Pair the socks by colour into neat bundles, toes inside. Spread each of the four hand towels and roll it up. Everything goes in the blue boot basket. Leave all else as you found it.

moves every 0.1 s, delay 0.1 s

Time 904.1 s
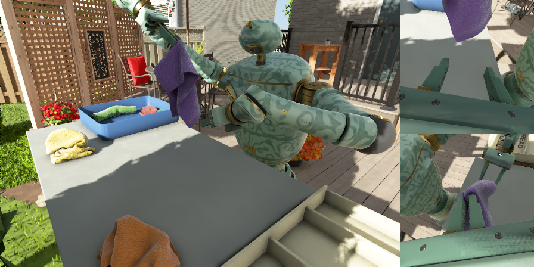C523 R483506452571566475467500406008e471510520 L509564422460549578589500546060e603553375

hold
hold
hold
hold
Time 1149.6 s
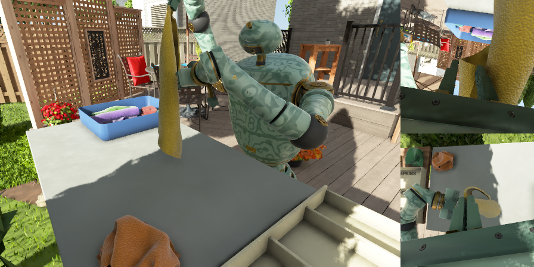C523 R481482439474584452419508559003e500486518 L486539443459541582411500455030e569555384

hold
L500500500500500500503
L500504499500500500503
L501508499500500500503
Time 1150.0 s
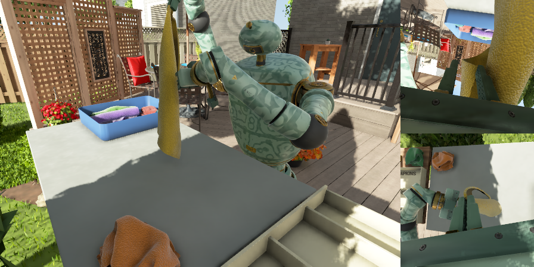C523 R481482439474584452419508559003e500486518 L486540443459541582411500455033e570556384

L501509498
L501509498
L500508499
L498508500
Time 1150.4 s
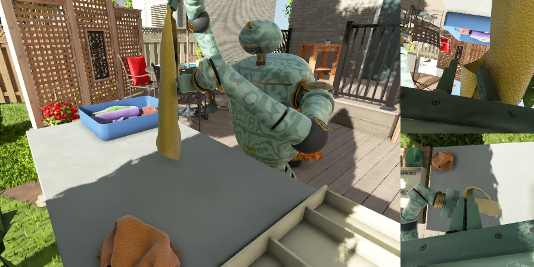C523 R481482439474584452419508559003e500486518 L486544442459540582411500455034e571559383

L497508501
L497507501499499500503
L498504501499499500503
L500501500500500500503
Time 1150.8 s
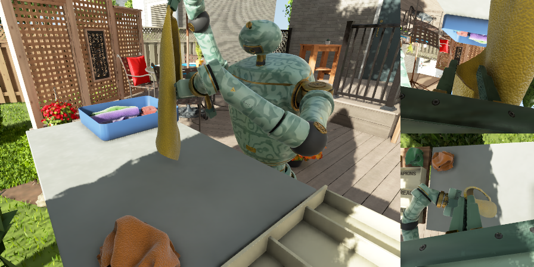C523 R481482439474584452419508559003e500486518 L485547442459541581411500455037e570560384

hold
hold
hold
hold
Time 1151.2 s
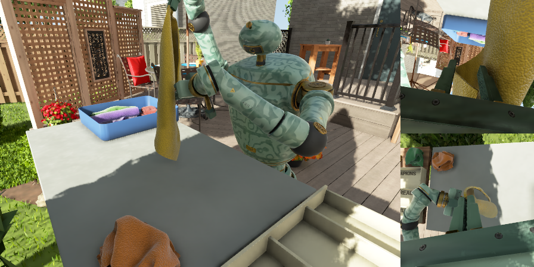C523 R481482439474584452419508559003e500486518 L485548442459541581411500455037e570560384

hold
hold
hold
hold
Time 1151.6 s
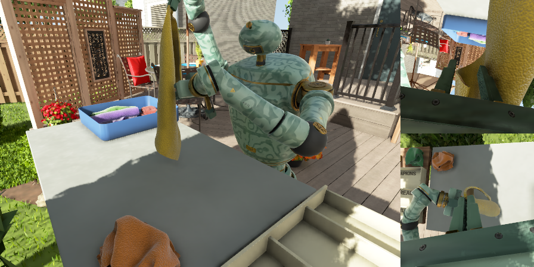C523 R481482439474584452419508559003e500486518 L485548442459541581411500455037e570560384

hold
hold
hold
hold
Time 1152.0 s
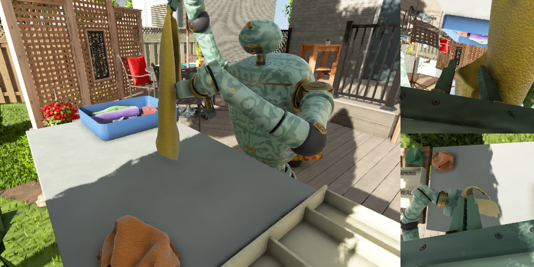C523 R481482439474584452419508559003e500486518 L485548442459541581411500455037e570560384

hold
hold
hold
hold
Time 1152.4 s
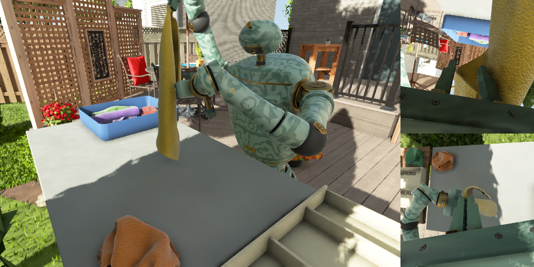C523 R481482439474584452419508559003e500486518 L485548442459541581411500455037e570560384

hold
hold
hold
hold
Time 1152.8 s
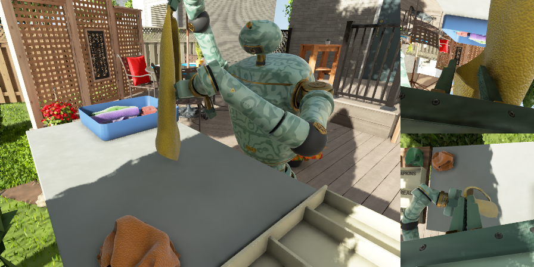C523 R481482439474584452419508559003e500486518 L485548442459541581411500455037e570560384

hold
hold
hold
hold
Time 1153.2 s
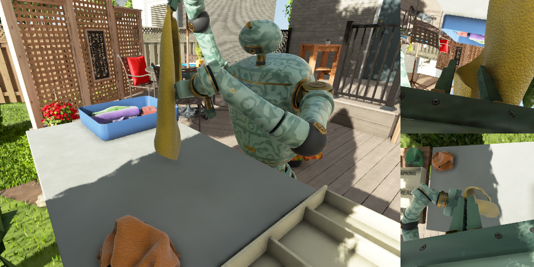C523 R481482439474584452419508559003e500486518 L485548442459541581411500455037e570560384

hold
hold
hold
hold
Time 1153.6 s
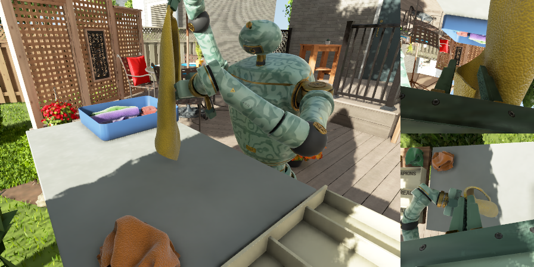C523 R481482439474584452419508559003e500486518 L485548442459541581411500455037e570560384

hold
hold
hold
hold
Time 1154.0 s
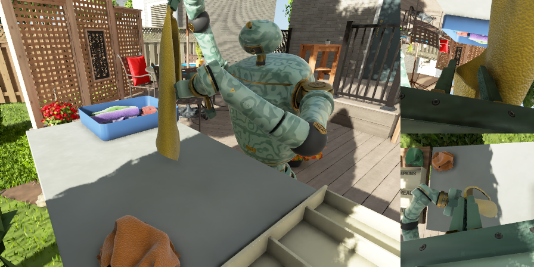C523 R481482439474584452419508559003e500486518 L485548442459541581411500455037e570560384

hold
hold
L500499501500500500503
L499498498500500500503
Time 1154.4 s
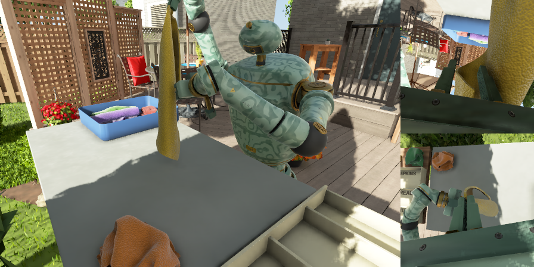C523 R481482439474584452419508559003e500486518 L485548442459541581411500455040e570560384

L498498496
L498498495500501501500
L498497495
L499494497
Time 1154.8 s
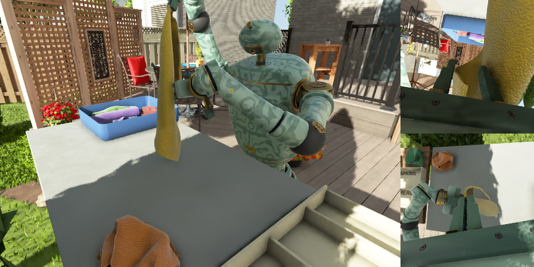C523 R481482439474584452419508559003e500486518 L483547440459540582410500456040e569560384

L500491499500500500503
L500489500500500500503
L501489500
L501489500
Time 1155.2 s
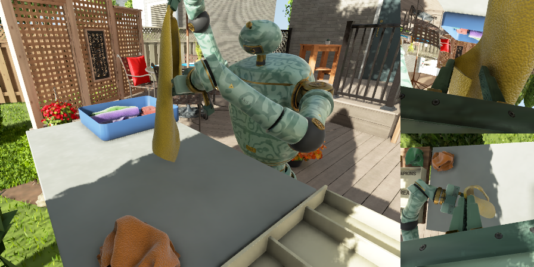C523 R481482439474584452419508559003e500486518 L483543439459540582410500456043e568557384

L501489499
hold
hold
hold
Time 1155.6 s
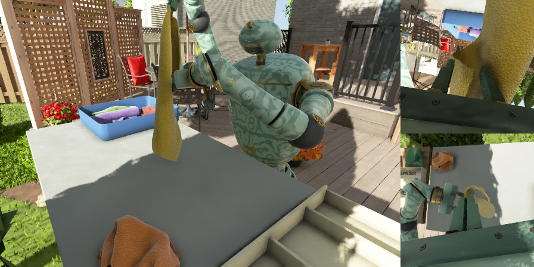C523 R481482439474584452419508559003e500486518 L483540439459540582410500456043e568555385

L500499501
hold
hold
L500500501500500500492
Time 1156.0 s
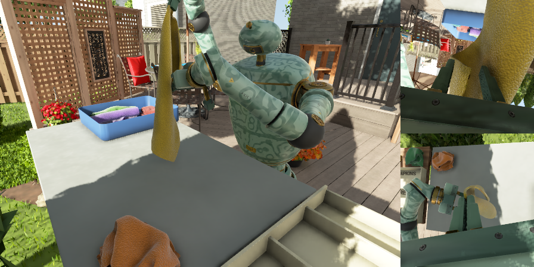C523 R481482439474584452419508559003e500486518 L483540439459540582410500456043e568555385

L499499502500499500485
L498499502
L498499502
hold
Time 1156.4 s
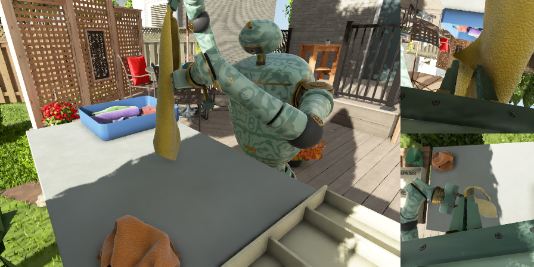C523 R481482439474584452419508559003e500486518 L482540440459540582411500455028e567555385

hold
L501499501500500500491
L500499501
L500499500
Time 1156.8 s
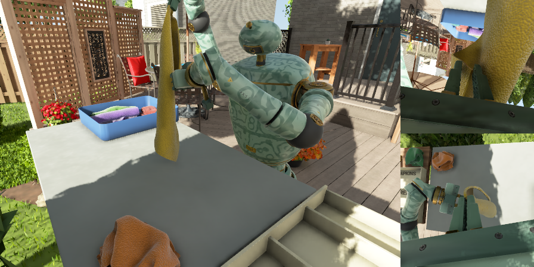C523 R481482439474584452419508559003e500486518 L482540440459540582411500455019e567555385

hold
hold
L501500501500500500490
L500500500
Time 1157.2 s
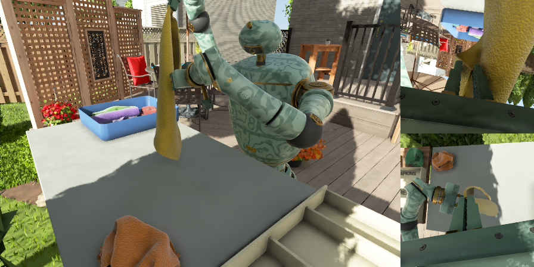C523 R481482439474584452419508559003e500486518 L482540440459540582411500455008e567555385

L500499500
hold
hold
L501500501500500500497
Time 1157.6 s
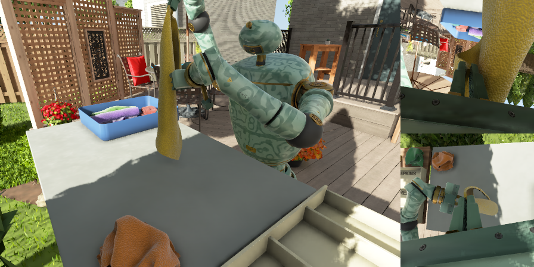C523 R481482439474584452419508559003e500486518 L482540440459540582411500455008e567555385

hold
L500499500500500500504
hold
L501499501499500500495
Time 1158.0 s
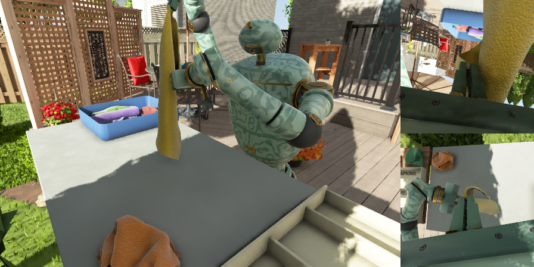C523 R481482439474584452419508559003e500486518 L482540439459540582411500455006e567555385

hold
hold
hold
hold
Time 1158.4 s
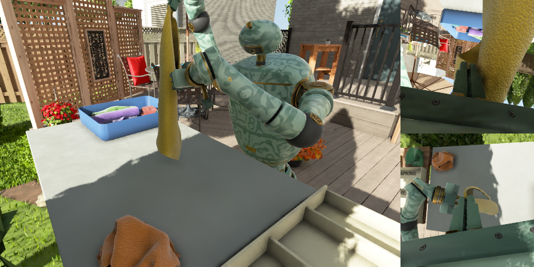C523 R481482439474584452419508559003e500486518 L482540440459541581411500455003e567555385

hold
hold
hold
hold
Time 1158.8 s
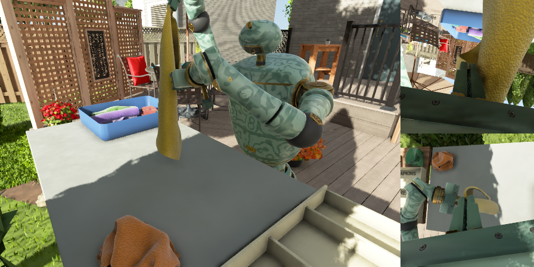C523 R481482439474584452419508559003e500486518 L482540440459541581411500455003e567555385

hold
R500500501497505496500 L502497497499500501500
R500501501495510492500 L505495493498499501500
R499501501494512491500 L506494492497499500500
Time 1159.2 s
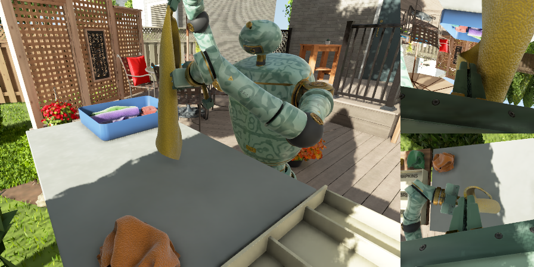C523 R480483439475584451425515564003e498486519 L483539438458542580411499454003e568554385

R499500501494512490500 L506494492497499500500
R499500502494512490500 L505494492497499500500
R499501501494513490500 L505494492496499501500
R499501501494513490500 L506494492496499501500
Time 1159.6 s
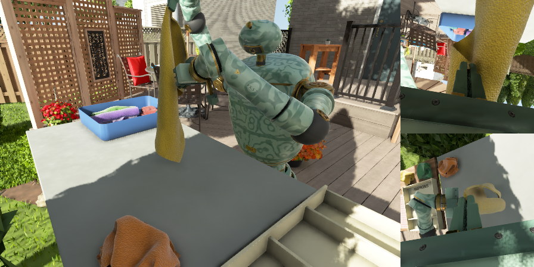C523 R480483439478583448442532575003e495487521 L485537434457546578412496453003e570551383

R499500501493512490500 L506494492497499501500
R499500501493512490500 L505494493497500500500
R498501501494512489500 L505494492496499500500
R498501501495512490500 L505492491495498501500e507488497
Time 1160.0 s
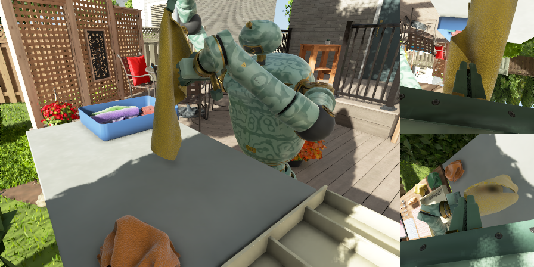C523 R479484440481581444463547580003e491489523 L487534430456549575412493452003e572548382

R498500501495511490500 L505491491494498501500
R497500502495511490500 L505490492494498501500
R496501502496511489500 L504490492493497501500
R496501501496511490500 L504490491493497500500
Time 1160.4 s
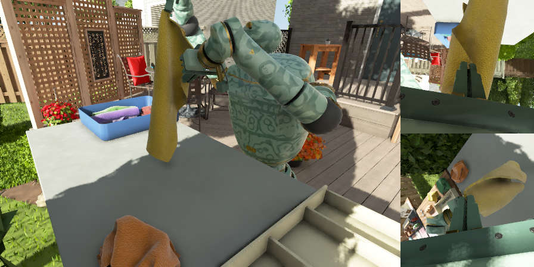C523 R477484440484579441485557581003e488490525 L489530426452556568414487450003e574542382

R497501501495511490500 L504491490494498500500
R497501501495511490500 L504490491494498501500
R496501501496511490500 L504490491493497501500
R496500501496511490500 L504491491493497501500
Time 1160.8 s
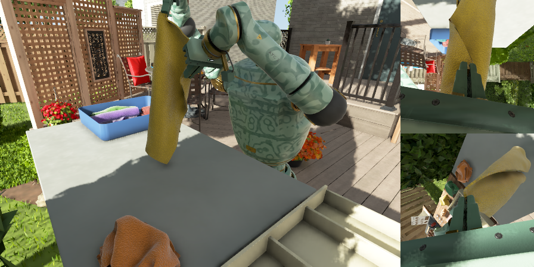C523 R475485440486578439508563578003e485492526 L490526422450562561416482448003e576537382

R497500501495511489500 L504490492493498501500
R496501502495511489500 L504490491493498501500
R495501502496510489500 L503489491493497500500
R495502501496506488500 L503486490491495500500
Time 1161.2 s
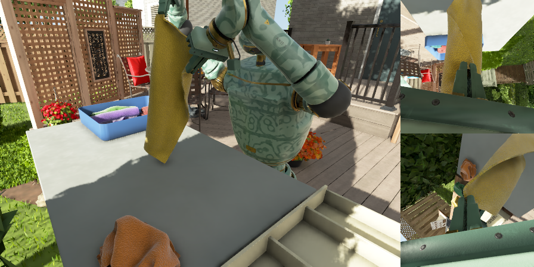C523 R473486440488576436531564570003e481494528 L492522418447567552418476448003e577532383

R493504501495502487500 L502483489488494500500
R492505502495501486500 L501481488486493500500
R492504502495500485500 L501480489485493499500
R492503501495500485500 L502479488486493499500
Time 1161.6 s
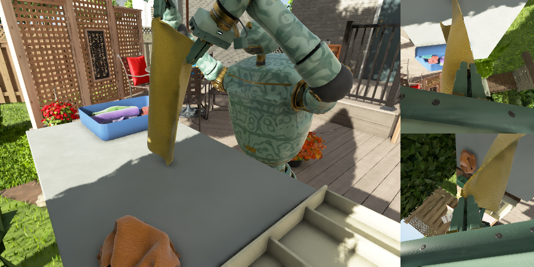C523 R470488441503572430546561565003e475500529 L492514412444576532423466446003e577522386

R493504501495501485500 L502480488486494500500
R492504501495501485500 L501480487486493500500
R491504500495500487500 L500480488486493500500
R488505498495501493500 L496481487486492501500
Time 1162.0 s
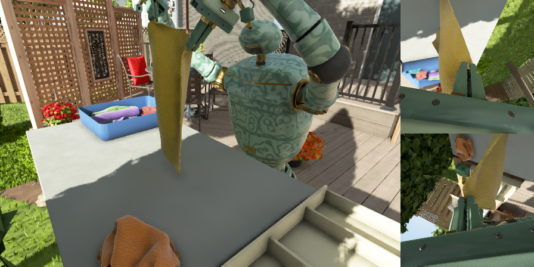C523 R466489441517564425559554560003e470506530 L493506407442581510428456447003e577512392

R485507494494503500500 L491484486485492502500
R484508492494504504500 L488486486485492502500
R483507492494503504500 L487486486485491503500
R483507493494503504500 L487486486485491503500
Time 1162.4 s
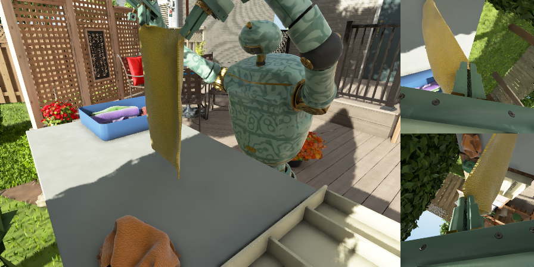C523 R459493437513558419560560553003e466511532 L488499400441579485436442450003e573506398

R484506494494503504500 L489486487486492503500
R490504496496502503500 L493491492491495502500
hold
L501499500
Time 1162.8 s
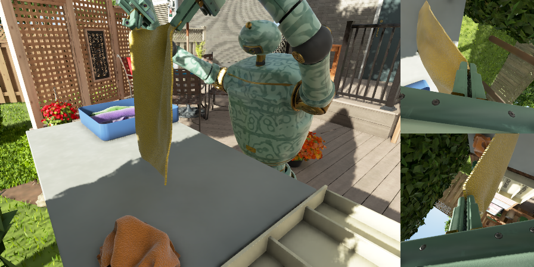C523 R454495436508554416559566548003e464515533 L484496396441575470441434453003e570504402

hold
hold
hold
hold
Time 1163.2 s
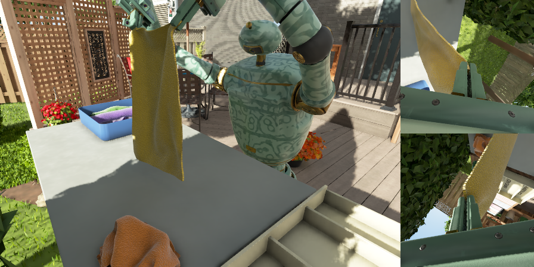C523 R454495436508554416559566548003e464515533 L484496396441575470441434453003e570504401

hold
hold
R486502491497501504500 L487503489497500504500
R472506481494501507500 L475506477494499508500
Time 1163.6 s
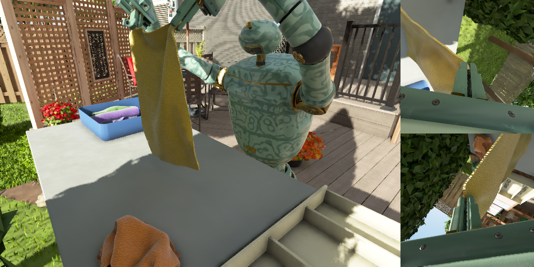C523 R452495434507552415557568546003e464515532 L482496395439573469442432454003e569505401

R466509475492500509500 L469508472492499509500
R468508477492501509500 L471507474492499509500e491514495
R476505483494501507500 L478504480493499507500e494511497
R484504488496501505500 L485504486495499505500e495508498
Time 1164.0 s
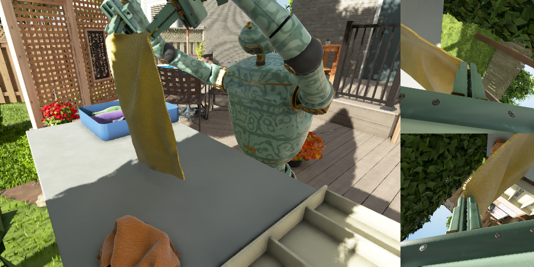C523 R438498424501544410549578539003e464519524 L470500384432563462451422461003e564511400

R486506490497501504500 L486505488497499504500
R486506490498500503500 L486506488497500503500
R486506489498500503500 L487505489497500503500
R489506490497500503500 L489506490497499503500
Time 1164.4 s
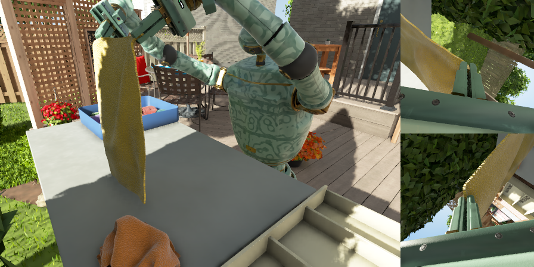C523 R432501419499541409545581536003e465521519 L464503378430558459454419464003e561514400

R495511497499500501500 L496511496
R502516503501501499500 L503516502500500499500
R506518506501500498500 L507518505502500498500
R507519506502500498500 L507519506502500498500
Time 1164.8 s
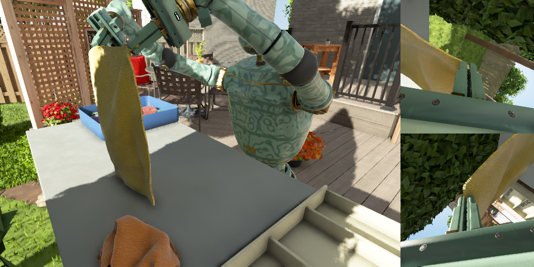C523 R431508419499541409546581536003e462526522 L463509378430558458455419464003e563518396

R507520506502500498500 L507520505502500497500
R508519506502499497500 L508520505503500497500
R514524512504500495500e491517517 L515524511504500495500
R520528517506501494500 L521529516505500493500
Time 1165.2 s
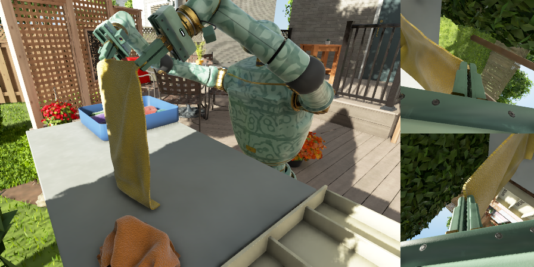C523 R435518422501545411550577539003e458532529 L468519381433563460451422460003e567522392

R523531519506501494500 L524531519505500492500
R524531519507500494500 L524533519506499492500
R523532519507500493500 L523533518506499492500
R523531519507501493500 L524531519506500492500
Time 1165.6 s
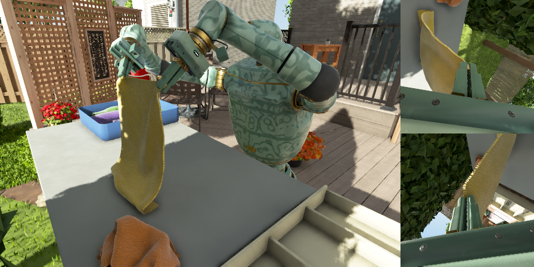C523 R445532431503553415558568545003e455539539 L478534389440572465444431454003e573526386

R523528519507501494500 L523529519506500492500
R522525517507501495500 L522526517505500492500
R521525517508501495500 L521525517505500493500
R520525517508501496500 L521524517505500493500
